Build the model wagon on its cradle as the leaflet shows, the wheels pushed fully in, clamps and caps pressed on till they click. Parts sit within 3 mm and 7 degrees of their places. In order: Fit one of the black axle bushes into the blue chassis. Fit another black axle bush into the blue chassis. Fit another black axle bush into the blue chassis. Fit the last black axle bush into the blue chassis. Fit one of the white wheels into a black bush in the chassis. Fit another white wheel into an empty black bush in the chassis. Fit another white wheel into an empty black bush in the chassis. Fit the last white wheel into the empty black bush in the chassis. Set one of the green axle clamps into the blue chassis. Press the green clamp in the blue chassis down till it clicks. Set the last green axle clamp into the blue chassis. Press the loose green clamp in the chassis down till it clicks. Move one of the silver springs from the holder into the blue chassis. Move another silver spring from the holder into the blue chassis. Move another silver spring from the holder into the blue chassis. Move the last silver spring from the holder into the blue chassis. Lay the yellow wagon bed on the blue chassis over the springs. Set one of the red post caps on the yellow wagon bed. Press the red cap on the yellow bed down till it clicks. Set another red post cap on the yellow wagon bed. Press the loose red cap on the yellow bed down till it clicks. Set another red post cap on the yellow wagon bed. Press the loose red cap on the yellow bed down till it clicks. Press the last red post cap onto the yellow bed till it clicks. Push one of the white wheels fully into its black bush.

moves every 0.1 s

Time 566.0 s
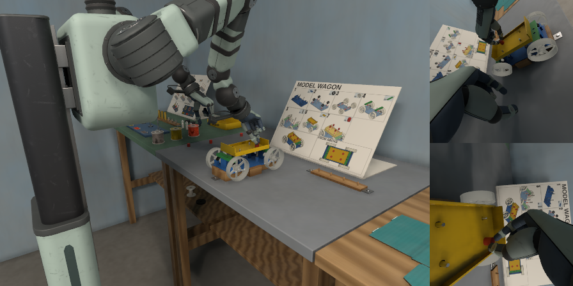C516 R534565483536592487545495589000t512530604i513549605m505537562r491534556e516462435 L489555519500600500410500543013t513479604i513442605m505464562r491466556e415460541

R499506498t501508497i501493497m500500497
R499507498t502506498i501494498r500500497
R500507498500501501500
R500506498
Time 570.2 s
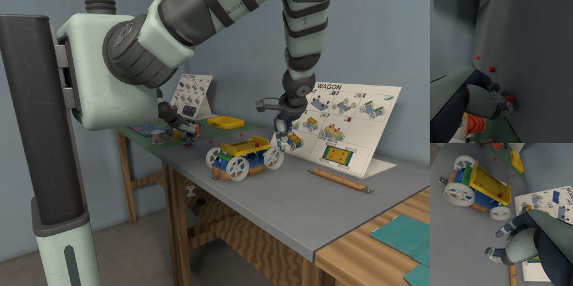C516 R544555436500600500501500600013t512521605i513557605m505537562r491534555e532459361 L469587555491593536405502470004t512473605i513450606m505464562r491466556e411483548

Lt501496499i501505498m500500498r500500498
L499498499m500500497
L499496499t500493499i500506499r500500498
L499494500m500500497r500500498
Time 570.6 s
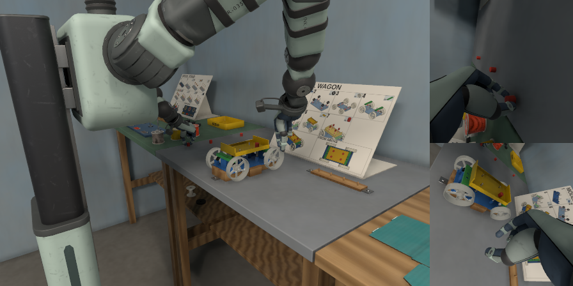C516 R544556436500600500501500600013t512521605i513557605m505537562r491534555e532459361 L469586555491593536405502470003t513473605i513450606m505464560r491466554e411483548

L499492500
L504489492500502500500r500500498
L511486480500505500500
L519483469500508500500
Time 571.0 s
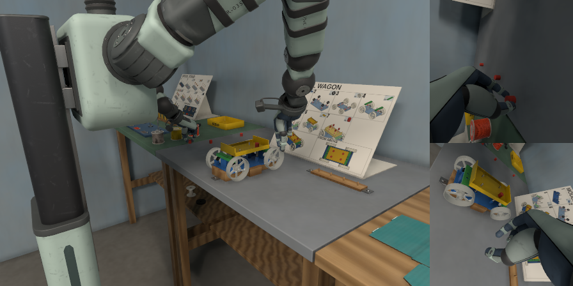C516 R544555436500600500501500600013t512521605i513557605m505537562r491534555e532459361 L472581550493593537403502475003t512473605i513450606m505463558r491466552e411480547

L523482461500510500500
L526483458500511500500
L526484457500511500500e535488495
L526485457500512500500
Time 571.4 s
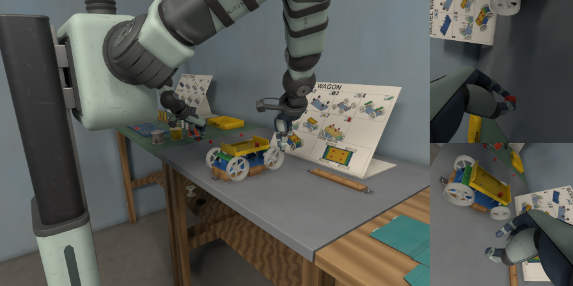C516 R544556436500600500501500600013t512521605i513557605m505537562r491534555e532459361 L483573531499593537400503492003t512473605i513450606m505463558r491466551e424474545

L526486457500512500500
L526486457499512500500
L527486456499512500500
L527487456500512500500
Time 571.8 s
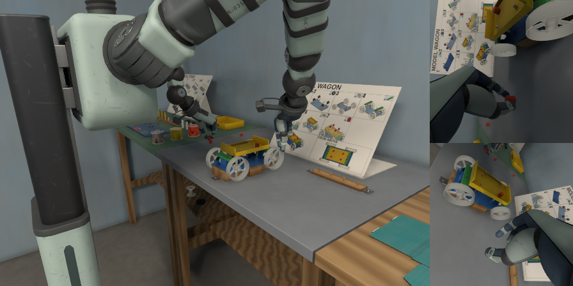C516 R544556436500600500501500600013t512521605i513557605m505537562r491534555e532459361 L494568512506593536401503510003t512473605i513450606m505463558r491466551e443467537

L526488457500511500500
L526488457500511500500
L526488456500512500500e531491471
L526490456500512500500
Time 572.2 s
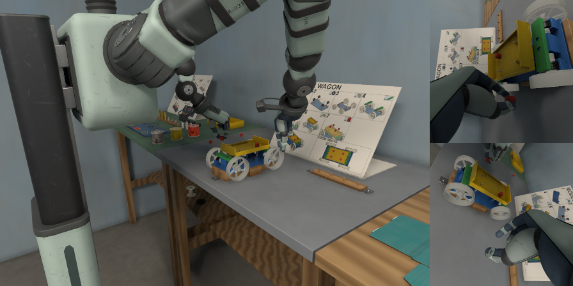C516 R544556436500600500501500600013t512521605i513557605m505537562r491534555e532459361 L506563492513593535404502528003t512473605i513450606m505463558r491466551e460461522

L526491457500512500500t502494499i501507498m500500499
L525494460500512500500
L522497464500511499500
L516501472499508499500
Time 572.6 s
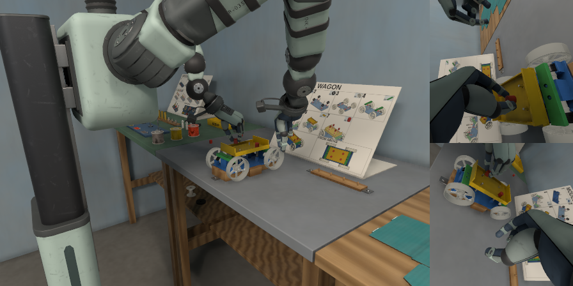C516 R544556436500600500501500600013t512521605i513557605m505537562r491534555e532459361 L516561475518593533410502543003t513473605i513451606m505463557r491466551e469460510

L509505482499505500500
L504505492
L501502497
hold
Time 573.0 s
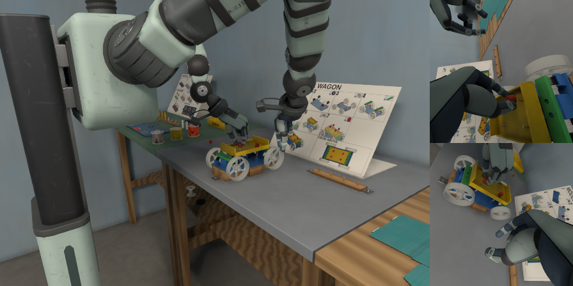C516 R544556436500600500501500600013t512521605i513557605m505537562r491534555e532459361 L518563471519593532411502546003t514473605i513451606m505463557r491466551e472462507

Lt500494498i501506498
hold
hold
L498500501
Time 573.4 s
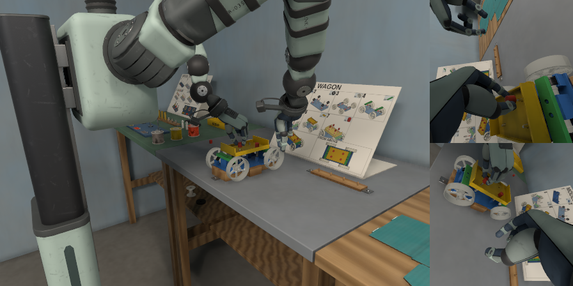C516 R544556436500600500501500600013t512521605i513557605m505537562r491534555e532459361 L518563471519593532411502546003t513473605i513451606m505463557r491466551e472462507

L497500502
hold
hold
hold
L499500500
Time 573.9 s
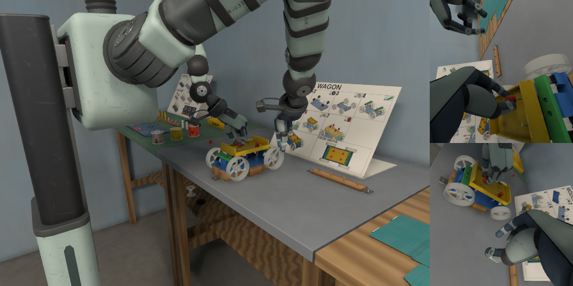C516 R544556436500600500501500600013t512521605i513557605m505537562r491534555e532459361 L518563471519593532411502546003t513473605i513451606m505463557r491466551e472462508

L500502500500501500500
L499504500
L499504500
L499503500
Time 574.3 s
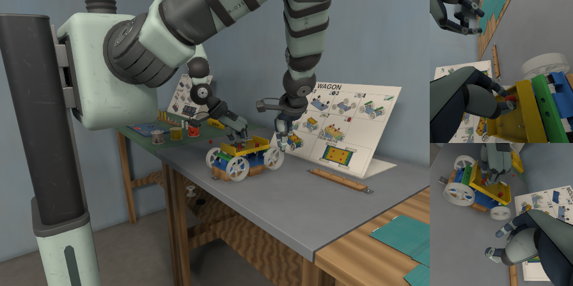C516 R544556436500600500501500600013t512521605i513557605m505537562r491534555e532459361 L518565471519593531412502547003t513473605i513451606m505463557r491466551e472463508

L499503500
L499503500
L499503500
L498502500
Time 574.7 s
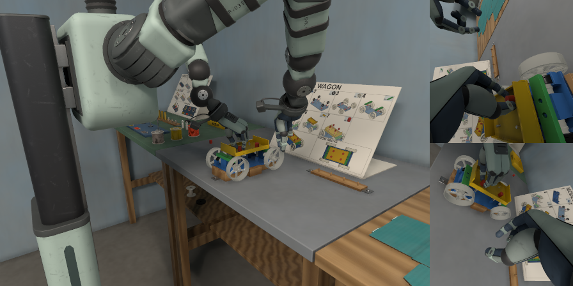C516 R544556436500600500501500600013t512521605i513557605m505537562r491534555e532459361 L518566471519593531412502547003t513473605i513451606m505463557r491466551e473465508

L498501500
hold
hold
Lt500496499i501504499
Lt500499500i500502500
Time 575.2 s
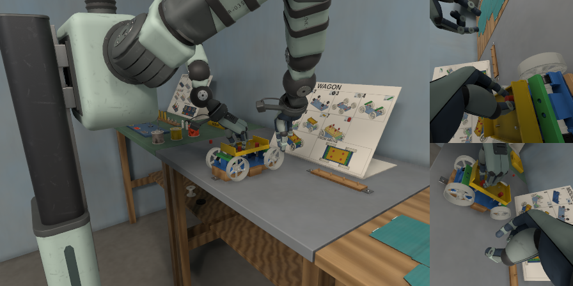C516 R544556436500600500501500600013t512521605i513557605m505537562r491534555e532459361 L518566471519593531412502547003t513473605i513451606m505463557r491466551e473465508

Lt500501500i500499500
hold
Lt500501500
Li500499500
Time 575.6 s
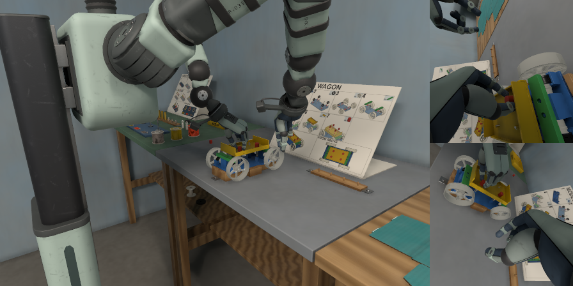C516 R544556436500600500501500600013t512521605i513557605m505537562r491534555e532459361 L518566471519593531412502547005t513475605i513449606m505463557r491466551e473465508

Lt500503500i499497500
Lt500504499i499493499m500500502r500500501
Lt500503499i499496499m500501503r500500503
Lt500500499m500500504
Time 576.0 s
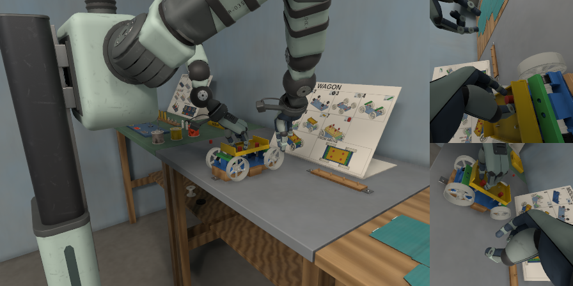C516 R544556436500600500501500600013t512521605i513557605m505537562r491534555e532459361 L518566471519593531412502547011t513478604i512445605m506464559r491466553e473465508

L499499500t500499500m500500502r500500503
L499497500i500501500m500500502
L498494501m500500502
L498492501t500499500
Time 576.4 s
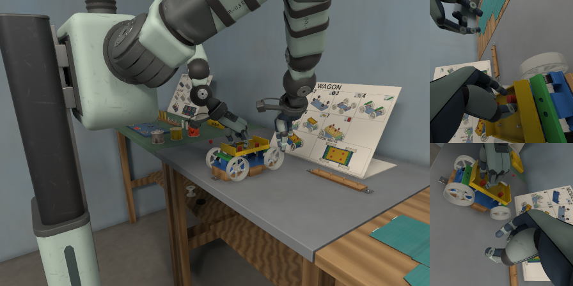C516 R544556436500600500501500600013t512521605i513557605m505537562r491534555e532459361 L518565471519593531412502547009t513477604i512445605m506464562r491466555e472464508

L498492500
hold
L499498500
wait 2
L498499501t500499500i500502500
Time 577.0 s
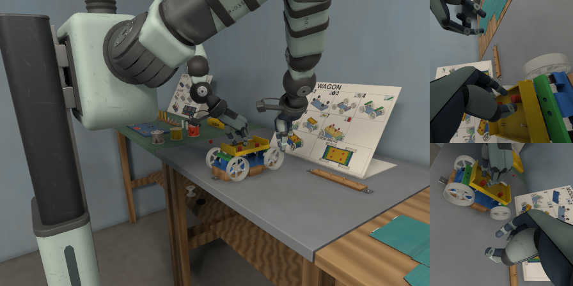C516 R544556436500600500501500600013t512521605i513557605m505537562r491534555e532459361 L518563471519593531412502547009t513476604i513445605m506464562r491466555e472462508

Lt500496500i501505500e499503504
L498502500
L499506500t500496500i501505500
L499507500t500496500i500504500
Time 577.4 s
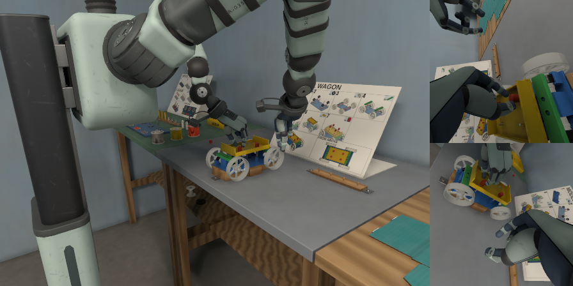C516 R544556436500600500501500600013t512521605i513557605m505537562r491534555e532459361 L518564472519593531412502547003t513473604i513450605m506464563r491466555e472464509

L499506500t500496500i499500500
L498506501t501493498i501507497m500500499
L498506501i502509497m500500498r500500498
Lt502491497i502513496
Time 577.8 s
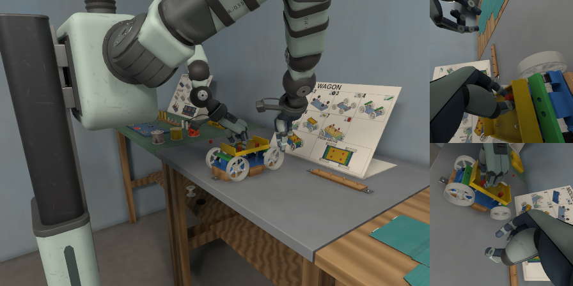C516 R544556436500600500501500600013t512521605i513557605m505537562r491534555e532459361 L518567472519593531411503546001t512471604i513450605m506464562r491466555e473466509

Lt502490497m500500497r500500498
Lt503488496i502512496r500500498
Lt502487496i502513496m500500498r500500498
Lt502490497i502510497
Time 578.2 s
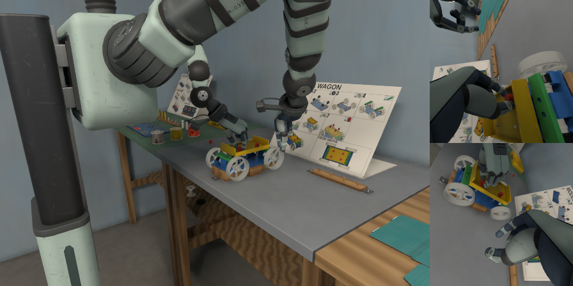C516 R544556436500600500501500600013t512521605i513557605m505537562r491534555e532459361 L518567472519593532411503546001t512471604i513451606m506464559r491466552e473466509

L498498500t501497499i501504499m500500501r500500501
L497494500t500501500i500500499
L498492500
L498491499
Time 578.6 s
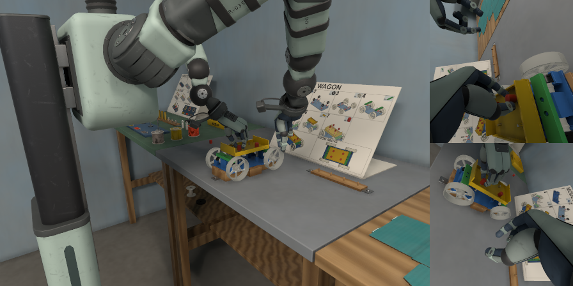C516 R544556436500600500501500600013t512521605i513557605m505537562r491534555e532459361 L518565472519593531412502547004t512473605i513450605m506464560r491466553e472464509

L498493499i500501500
hold
hold
hold
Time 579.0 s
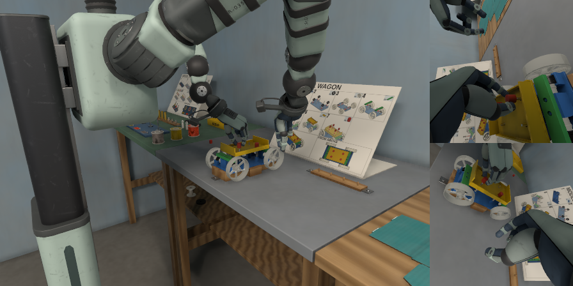C516 R544556436500600500501500600013t512521605i513557605m505537562r491534555e532459361 L518563471519593531412502547004t512474605i513449606m506464560r491466553e471463509

L499500501t502495499i501505499m500500502r500501502
L499501501t502488497i502512496m499500500r500500501
L499503501t502486496i502514495m500500497r500500498
L499506500m500500497
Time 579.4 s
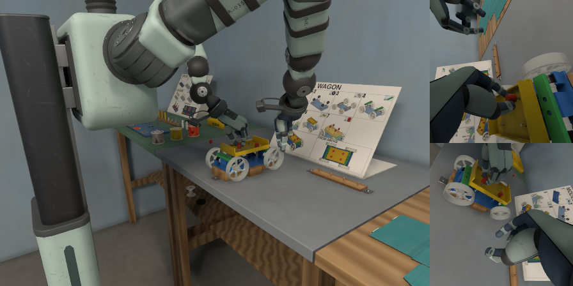C516 R544556436500600500501500600013t512521605i513557605m505537562r491534555e532459361 L518564472519593531412502547002t512472604i513451605m505464560r491466554e472463509

L499507500t501487496m500500497
L499507500m500500497r500500498
L498505500r500500498
L498502500
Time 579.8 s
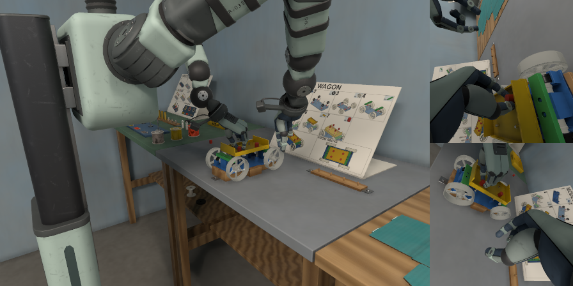C516 R544556436500600500501500600013t512521605i513557605m505537562r491534555e532459361 L518567472519593531411503546002t511472604i513451605m505463556r491466551e473466509

L498502500t503484495i503516494m500500498r500499498
Lt503481493i503518492m500500498r500499498
Lt504479492i504521491r500499498
Lt505477490i502523488m500499498r500499498
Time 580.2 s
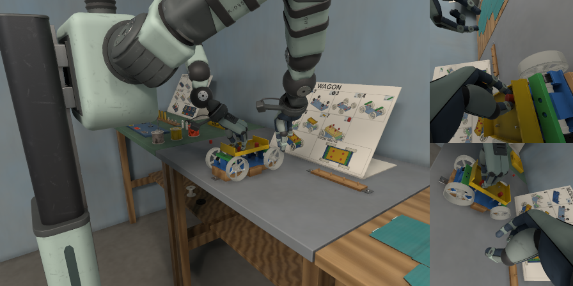C516 R544556436500600500501500600013t512521605i513557605m505537562r491534555e532459361 L518567472519593531411503546000t508469604i520453605m505463554r491465548e473466509

Lt509477489i499524487
Lt508481493i501520490
L497497501t503493498i502508497m500501501r500500501
L497494500t500499500i503500500m500501501
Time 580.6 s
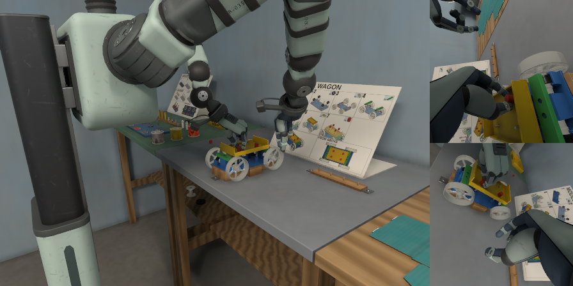C516 R544556436500600500501500600013t512521605i513557605m505537562r491534555e532459361 L518566472519593531412502547000t508471604i515452605m505463553r491464547e473465509

L498491500t500500499i502499500
L498490500t500500499
Lt501500500
L499497500
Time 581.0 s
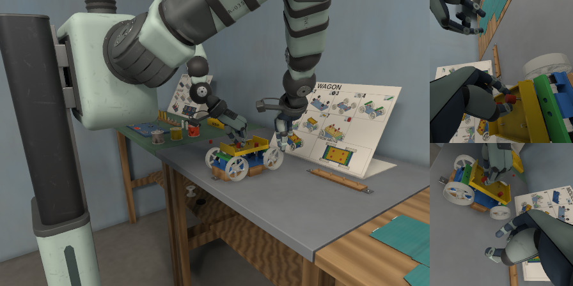C516 R544556436500600500501500600013t512521605i513557605m505537562r491534555e532459361 L517563472519593531412502547002t507472603i517450605m505463554r491464548e471463509

L499499500t501499500
Lt501498500
Lt506497500i498502499m500500509r500502507
L498499500t506491498i497508497m500500507r500502506
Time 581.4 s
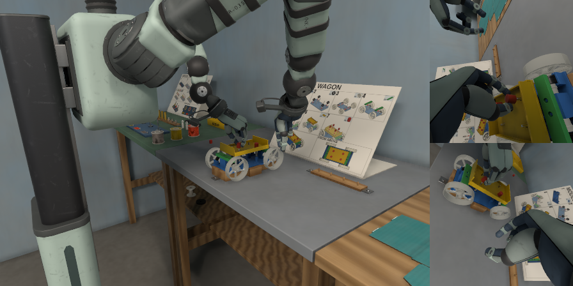C516 R544556436500600500501500600013t512521605i513557605m505537562r491534555e532459361 L518563472519593531412502547002t508472604i517450605m506464555r491465549e471463509

L497499500t505486495i499514494m500500503r500501502
L497502501t502483494i501516493m500500497r500500498
L498505501m500500497
L499506500t500488496i501513495m500500497r500500498
